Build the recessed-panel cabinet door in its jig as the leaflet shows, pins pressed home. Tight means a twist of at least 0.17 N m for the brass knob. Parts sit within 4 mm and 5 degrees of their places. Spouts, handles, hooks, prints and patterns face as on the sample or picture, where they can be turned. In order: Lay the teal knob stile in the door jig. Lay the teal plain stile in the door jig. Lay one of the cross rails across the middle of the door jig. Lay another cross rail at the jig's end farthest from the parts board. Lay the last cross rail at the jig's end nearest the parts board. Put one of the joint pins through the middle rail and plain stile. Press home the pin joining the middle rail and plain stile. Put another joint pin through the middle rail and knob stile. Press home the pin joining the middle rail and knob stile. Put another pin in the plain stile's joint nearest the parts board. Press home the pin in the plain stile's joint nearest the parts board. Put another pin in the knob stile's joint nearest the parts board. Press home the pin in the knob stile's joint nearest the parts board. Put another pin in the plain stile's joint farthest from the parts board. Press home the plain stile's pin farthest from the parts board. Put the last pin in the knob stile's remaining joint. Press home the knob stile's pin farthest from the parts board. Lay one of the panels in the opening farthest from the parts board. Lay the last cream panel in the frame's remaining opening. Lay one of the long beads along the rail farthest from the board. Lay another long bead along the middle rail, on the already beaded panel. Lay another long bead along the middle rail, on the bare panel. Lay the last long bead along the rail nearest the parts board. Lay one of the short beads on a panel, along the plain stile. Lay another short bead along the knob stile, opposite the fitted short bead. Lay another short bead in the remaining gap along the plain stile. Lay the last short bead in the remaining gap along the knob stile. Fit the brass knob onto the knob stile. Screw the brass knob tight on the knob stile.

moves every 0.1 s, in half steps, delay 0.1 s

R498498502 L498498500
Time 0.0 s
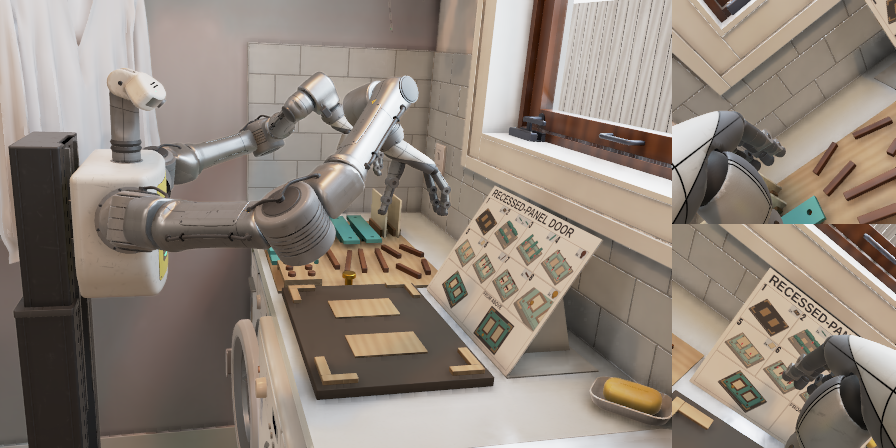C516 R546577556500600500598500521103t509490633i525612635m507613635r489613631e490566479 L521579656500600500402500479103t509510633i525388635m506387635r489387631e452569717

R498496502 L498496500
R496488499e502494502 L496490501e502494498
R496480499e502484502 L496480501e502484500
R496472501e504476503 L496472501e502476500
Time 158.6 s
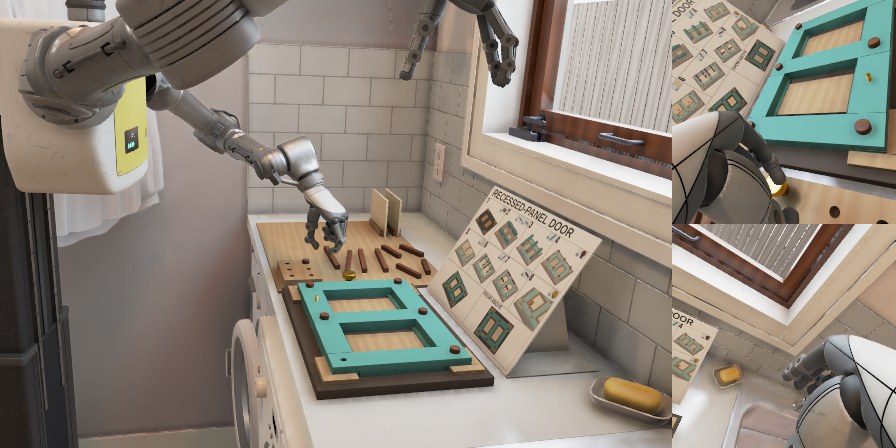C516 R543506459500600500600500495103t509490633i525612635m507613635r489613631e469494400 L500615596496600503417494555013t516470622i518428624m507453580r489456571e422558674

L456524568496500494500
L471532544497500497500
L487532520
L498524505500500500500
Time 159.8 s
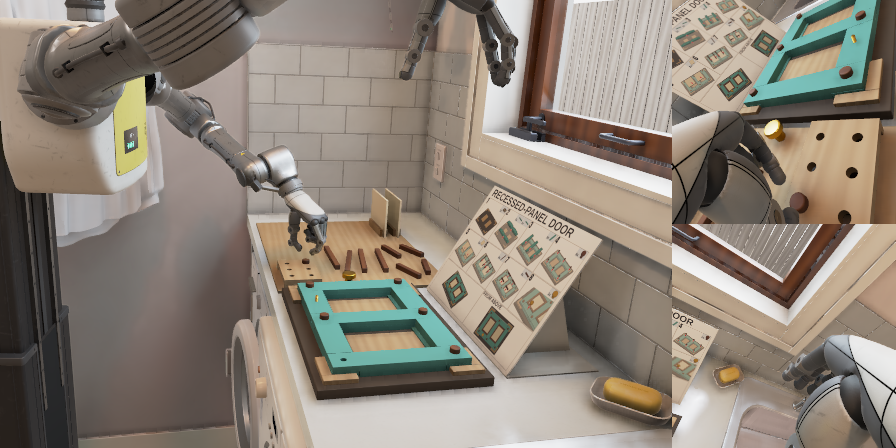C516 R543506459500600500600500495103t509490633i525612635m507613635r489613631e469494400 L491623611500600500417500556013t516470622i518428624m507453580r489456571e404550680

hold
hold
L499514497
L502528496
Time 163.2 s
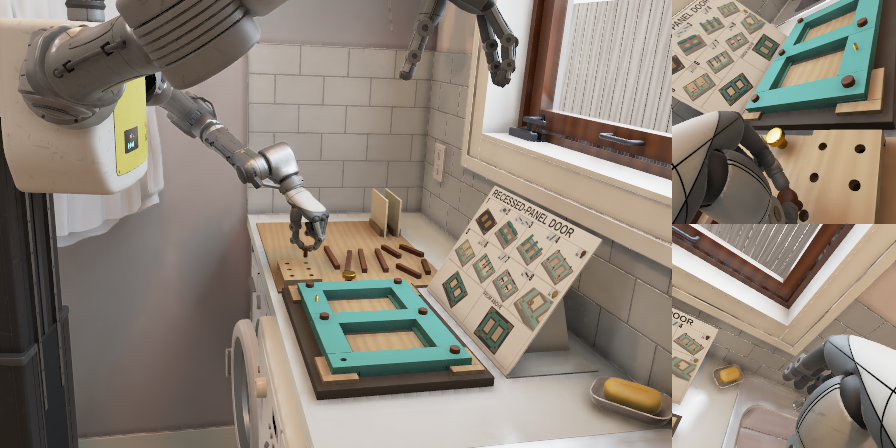C516 R543506460500600500600500495103t509490633i525612635m507613635r489613631e469494400 L492618609500600500417500555004t517466622i519437623m507453570r489455563e406550680

L516482402
L518492396
L517498394
L515498393
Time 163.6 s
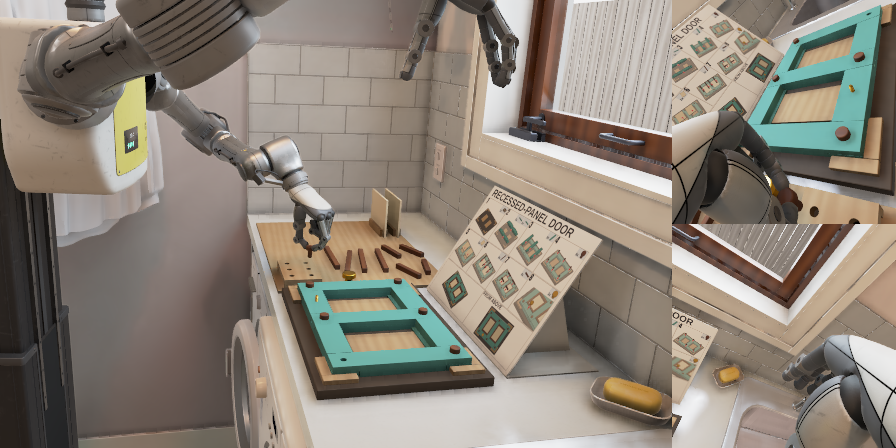C516 R543506459500600500600500495103t509490633i525612635m507613635r489613631e469494400 L496614589500600500417500555005t517466622i519437623m507452569r489454561e419563671

L514498395
L516498395
L516498395
L516498395
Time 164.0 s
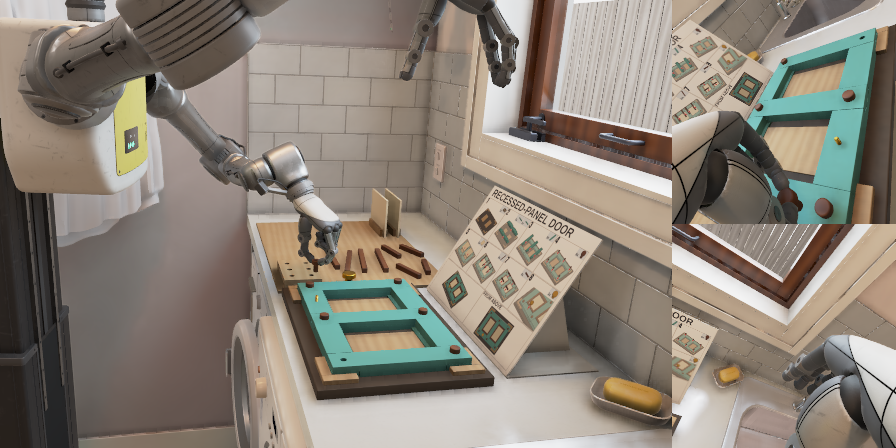C516 R543506459500600500600500495103t509490633i525612635m507613635r489613631e469494400 L500614565500600500417500555005t517466622i519437623m507452569r489454561e434578655

L516498395
L516498395e563524410
L515498397
L515498397
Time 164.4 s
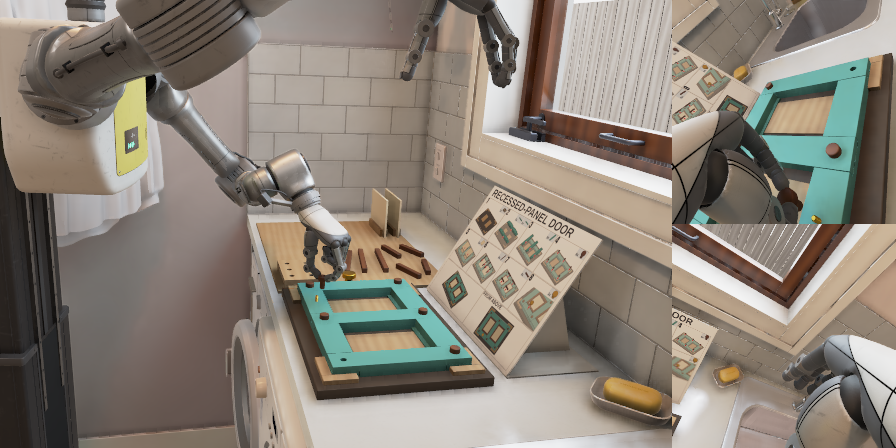C516 R543506459500600500600500495103t509490633i525612635m507613635r489613631e469494400 L504614542500600500417500555005t517466622i519437623m507452569r489454561e448586634

L515496397
L515498397
L515498397
L517496398e536492406
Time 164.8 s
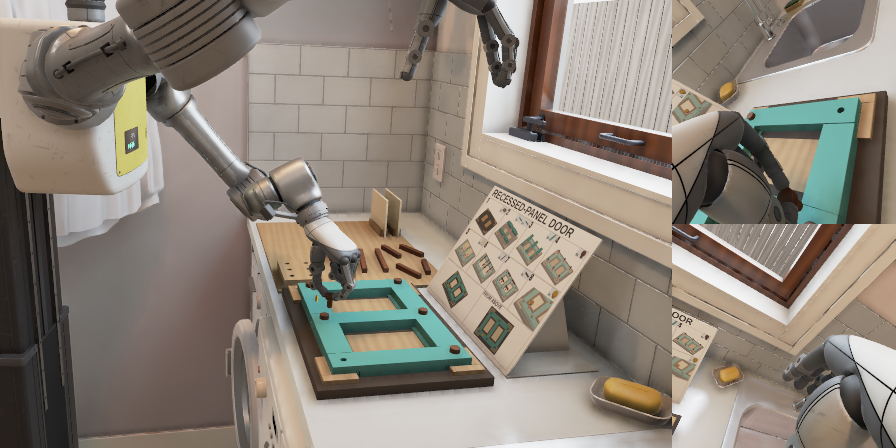C516 R543506459500600500600500495103t509490633i525612635m507613635r489613631e469494400 L508614519500600500417499556005t517466622i519437623m507452569r489454561e458589613

L517498398e533486407
L516498402e526484409
L513504412e517486418
L510510430e510490434
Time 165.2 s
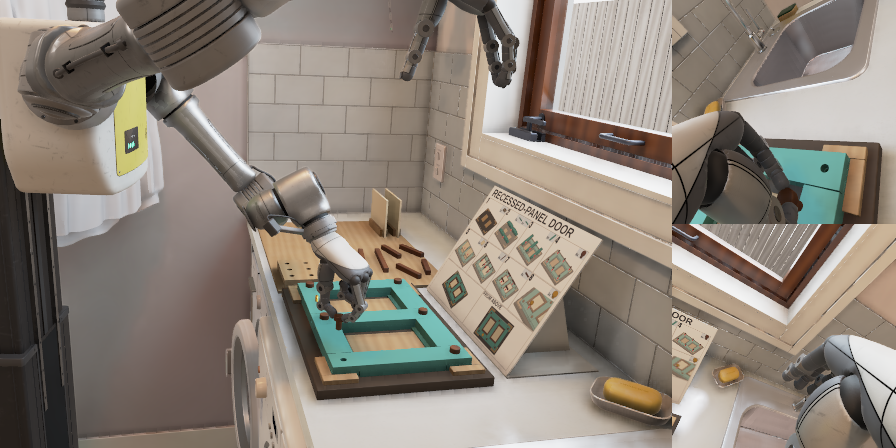C516 R543506459500600500600500495103t509490633i525612635m507613635r489613631e469494400 L512614496500600501417499556005t517466622i519437623m507452569r489454561e465586591

L505518460
L501522487
L501516503
hold
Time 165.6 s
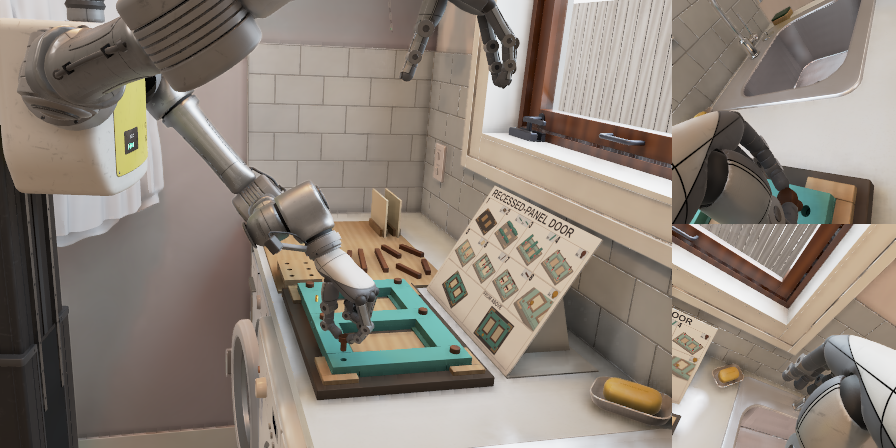C516 R543506459500600500600500495103t509490633i525612635m507613635r489613631e469494400 L514618485500600501417500555005t517466622i519437623m507452569r489454561e466586582

hold
hold
hold
L497498503
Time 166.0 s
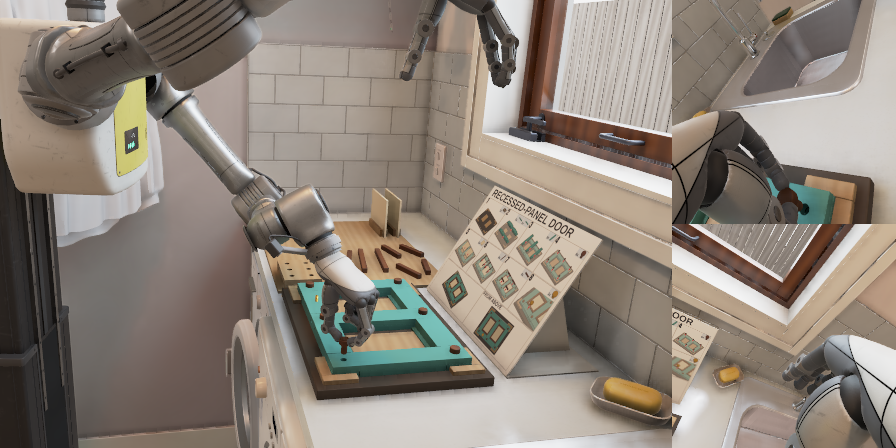C516 R543506459500600500600500495103t509490633i525612635m507613635r489613631e469494400 L514619485500600500417500556005t517466622i519437623m507452569r489454561e465586582

L497502503
L498510504
L499512502
L499510502
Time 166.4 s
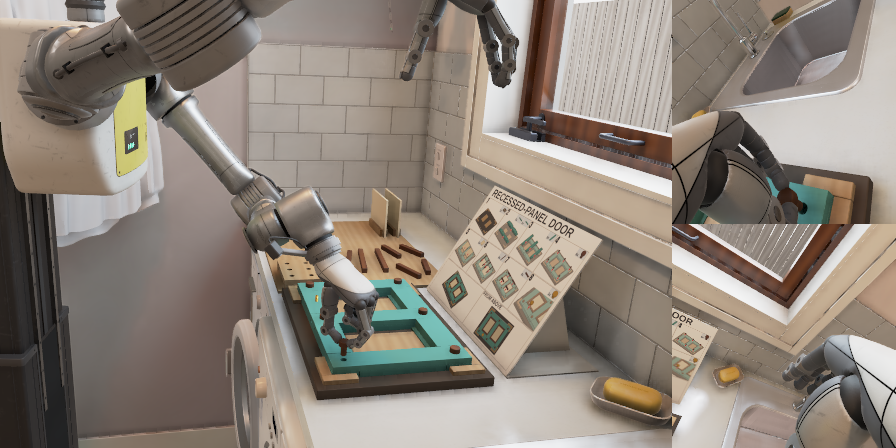C516 R543506459500600500600500495103t509490633i525612635m507613635r489613631e469494400 L514620485500600500417500556005t517466622i519437623m507452569r489454561e465587582

L497510501
L497510501
L497506503
hold
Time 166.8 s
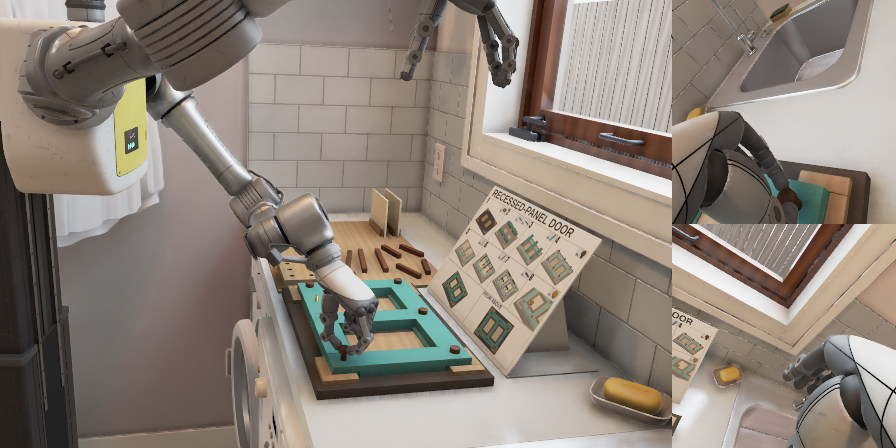C516 R543506459500600500600500495103t509490633i525612635m507613635r489613631e469494400 L514623485500600500417500556005t517466622i519437623m507452569r489454561e464587582

hold
L499500502
hold
L497504501t501489496i502511495m500500502r500500501
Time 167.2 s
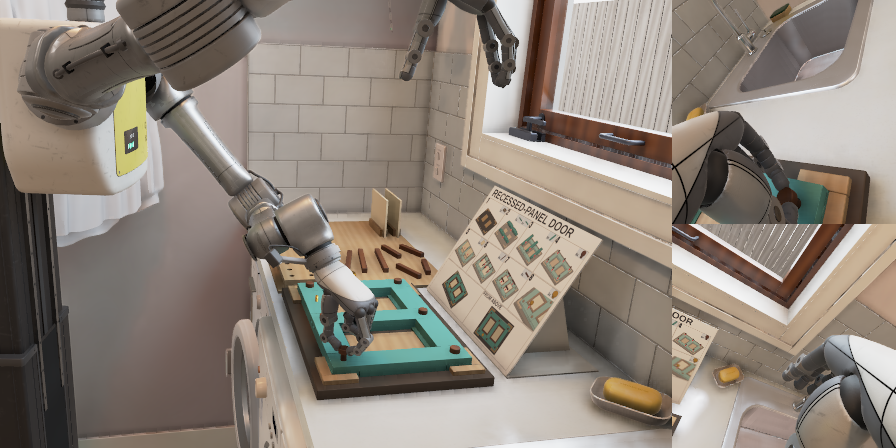C516 R543506459500600500600500495103t509490633i525612635m507613635r489613631e469494400 L514623485500600500417500556005t517466622i519437623m507452569r489454561e464587582

L497512501t502479492i504520489
L498518504t503473488i505525484m500500501
L498522504t503472488m500499499r500499499
L499516502t503472488m500499498
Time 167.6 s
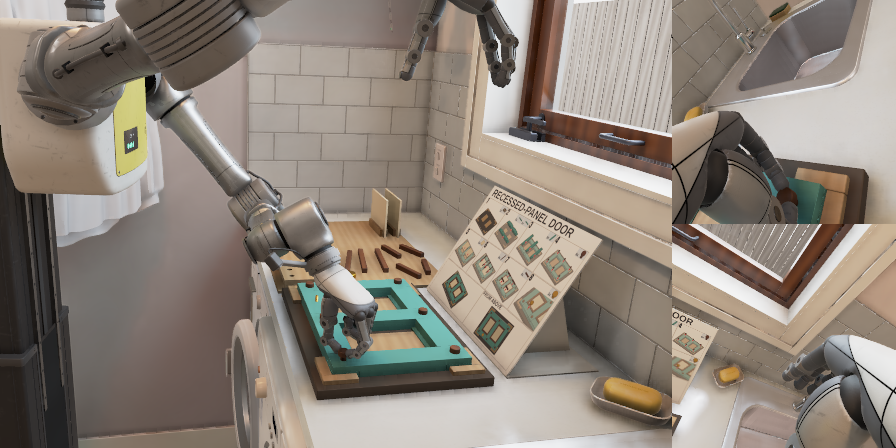C516 R543506459500600500600500495103t509490633i525612635m507613635r489613631e469494400 L514625485500600500417500556004t517465622i519438623m507452570r489454562e463588582

Lt503472488
Lt503472488
Lt503472488
Lt503472488i505524485
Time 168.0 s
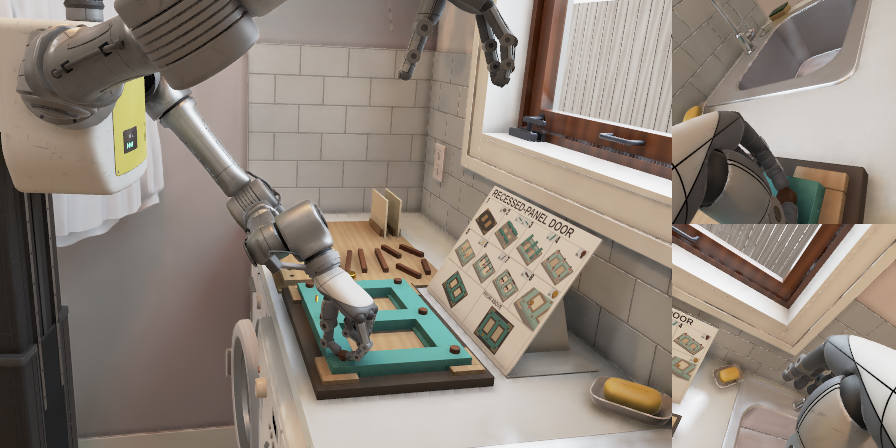C516 R543506459500600500600500495103t509490633i525612635m507613635r489613631e469494400 L514625485501600500417501556005t517466621i519438622m507451568r489454561e463588582

Lt501485496i502513494
Lt500499500i500501500
L497508503t500501500i500499500
hold
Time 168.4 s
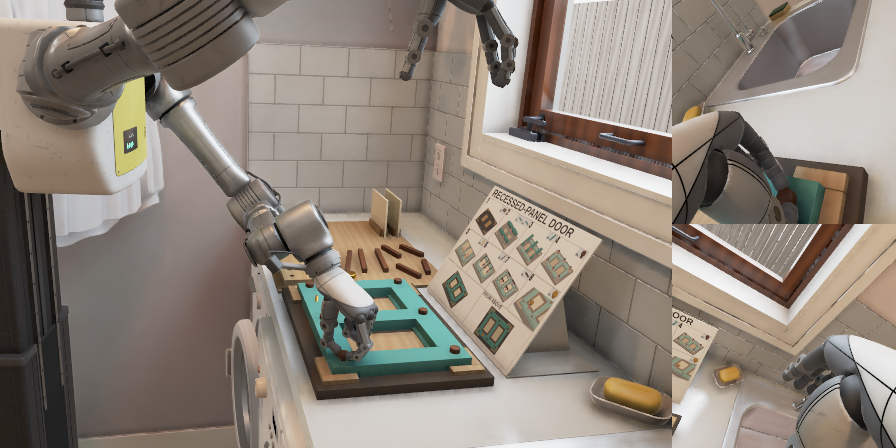C516 R543506459500600500600500495103t509490633i525612635m507613635r489613631e469494400 L514626485500600500417501556005t517466621i519438622m507451568r489454561e463588582

L497504503t500501500i500499500
L497498503t500501500i500499500
Lt500503500i500496500
hold
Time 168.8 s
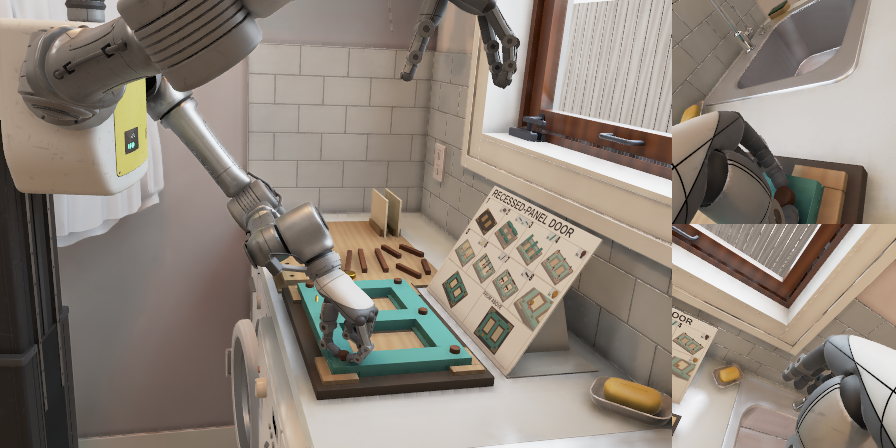C516 R543506459500600500600500495103t509490633i525612635m507613635r489613631e469494400 L514626485500600500417500556008t517468621i519436622m507451568r489454561e463588582

Lt500501500
hold
Lt500499500
Li500501500
hold
L498496504
Li499497501m500501505r500502504
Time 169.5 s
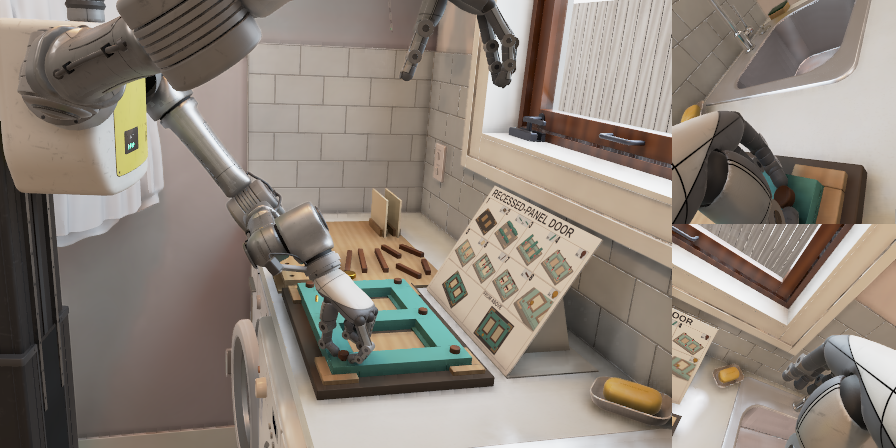C516 R543506459500600500600500495103t509490633i525612635m507613635r489613631e469494400 L514626485500600500417500556011t516470621i519434622m507451568r489454561e463588582

L497498503t500499501i499496502m500502508r500501506
Lt500500501i499496501m500502508r500501506
Lm500500506r500501506
L499496502i499497501
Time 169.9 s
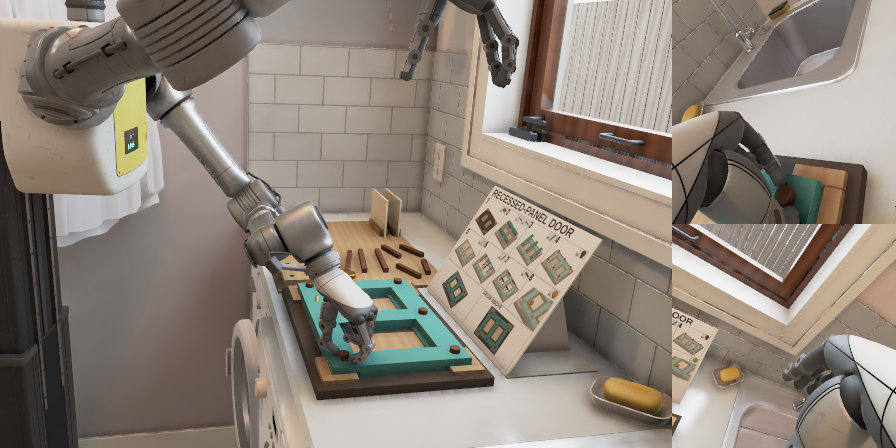C516 R543506459500600500600500495103t509490633i525612635m507613635r489613631e469494400 L514626486500600500417500556011t516469622i518431623m507454576r489455567e463588583

L499484502
L497470503m500500501
L494466504503500503500m500500501r500500501
L492472507507500510500i500501500m500500501e522478490
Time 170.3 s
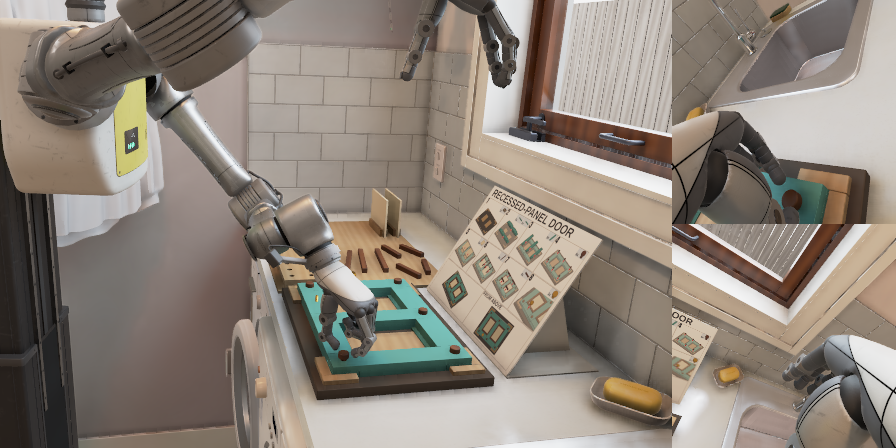C516 R543506459500600500600500495103t509490633i525612635m507613635r489613631e469494400 L514622486500600500417500556013t516469622i518428624m507453579r489456570e463588583

L487482509511500518500m500500501
L483494512516500523500m500500501
L486502511513500519500
L490508507508500512500
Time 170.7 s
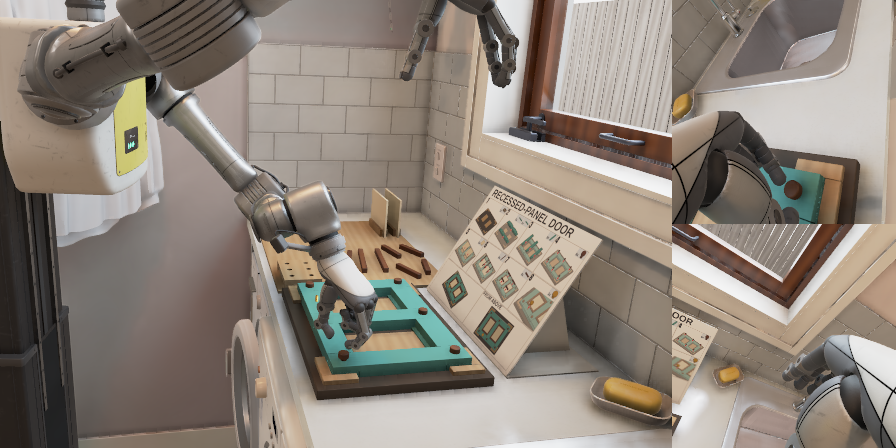C516 R543506459500600500600500495103t509490633i525612635m507613635r489613631e469494400 L511620488487599509418484555012t516470622i518429624m507453580r489456571e467584580

L493512506
L493516506
L496518505
L494522504
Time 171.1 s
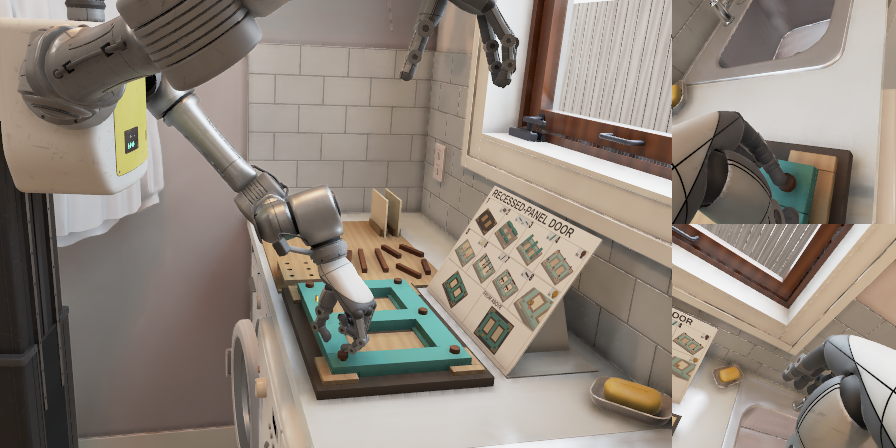C516 R543506459500600500600500495103t509490633i525612635m507613635r489613631e469494400 L510622488483598511419480555011t516470622i518430623m507453580r489456571e467584579

L493530506
L492534507i499497502
L494532508i499495504
L493536510i498492506
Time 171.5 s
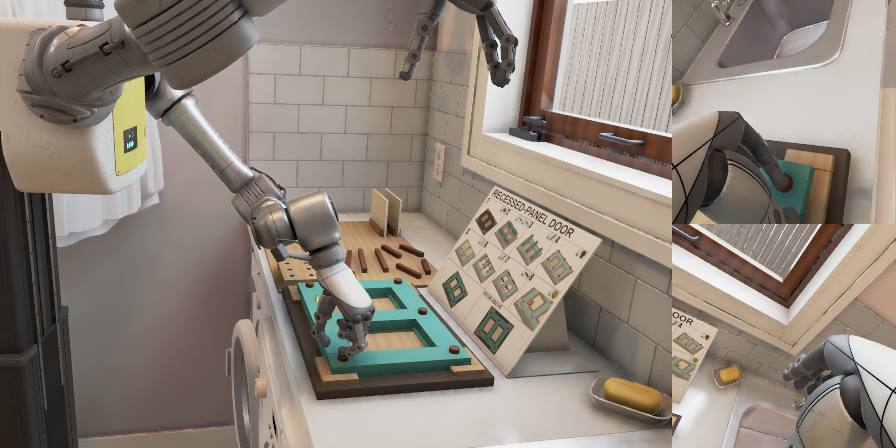C516 R543506459500600500600500495103t509490633i525612635m507613635r489613631e469494400 L510624488484598510418482555009t516470622i519434619m507453580r489456571e466585579

L491534509505500504500i498491507
L491534511i497489509
Li497487509
Li497486510
L491532509i496484511
L494520508i496483511
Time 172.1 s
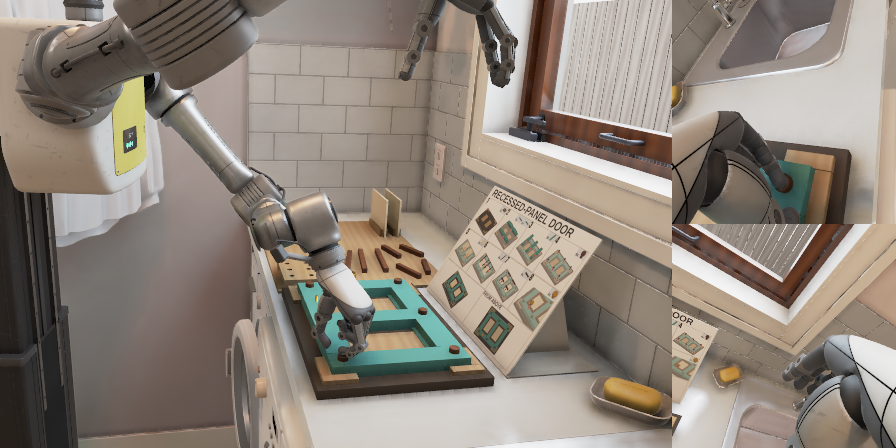C516 R543506459500600500600500495103t509490633i525612635m507613635r489613631e469494400 L510625488485599509418483555009t516470622i519435618m507453580r489456571e466585580

L495506506
L499492506i497483508
L503478503i497483506
L503472503
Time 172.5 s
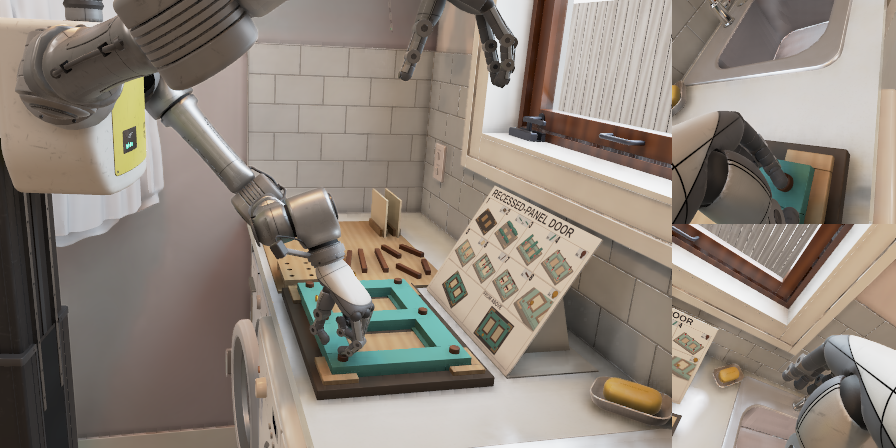C516 R543506459500600500600500495103t509490633i525612635m507613635r489613631e469494400 L509622488484598510419481555011t516470622i518431625m507453580r489456571e466584579

L499472502
L495480502i501508496
L495490502i502512495
hold
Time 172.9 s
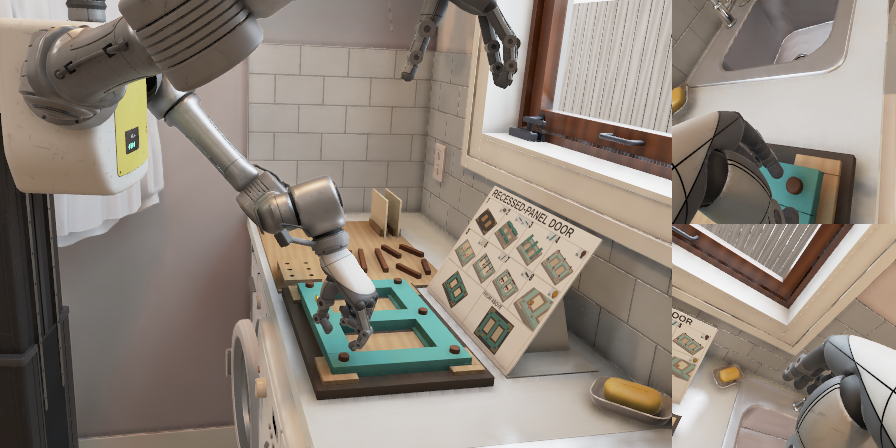C516 R544506459500600500600500495103t509490633i525612635m507613635r489613631e469494400 L510618489483598511419479554018t516470622i516418628m507453580r489456571e468583578

Li501505498
hold
hold
Lt500501501i500499502m500500501
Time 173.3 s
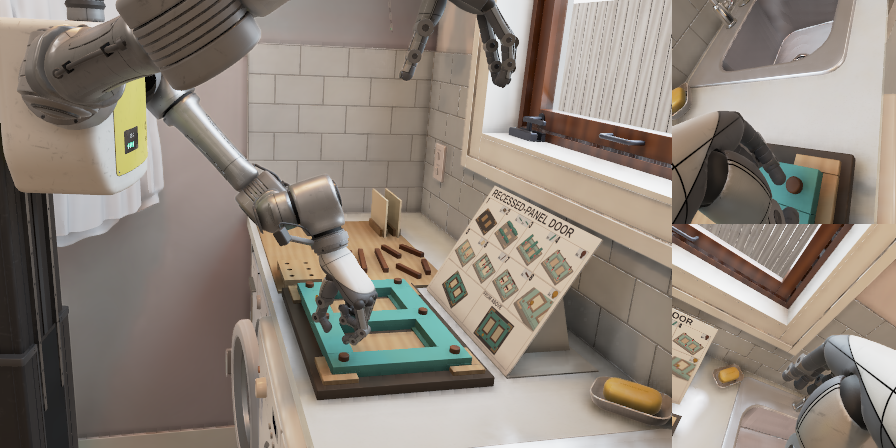C516 R543506459500600500600500495103t509490633i525612635m507613635r489613631e469494400 L510618489483598512419479554013t516470622i518428624m507453580r489456571e468583578

Lt498507506i499490508m499499512r500502506
Lt495521512i501476512m498490534r499500526
Lt494533510i504466509m497461550r498471554
Lt495531505i505472503m500438541r498441553
